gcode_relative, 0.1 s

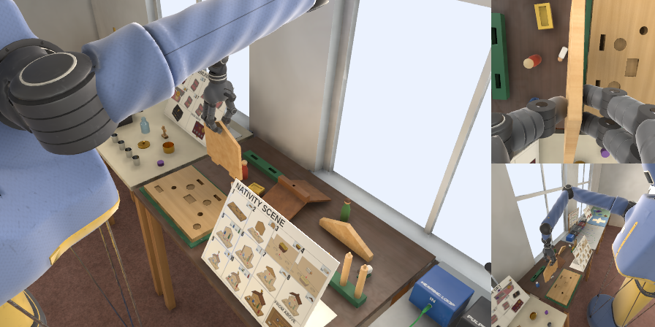R 725 28 290, 0 1 -100, -97 25 0, 6, tips 0 -15 176, 15 14 178, -15 14 178. Base. Camera -199 -813 1048, 63 50 -60, 61 -79 -1

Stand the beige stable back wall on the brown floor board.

G91 G1 X-18.2 Y4.1 Z-10.0 A0.0 B0.0 C0.0 S0.0
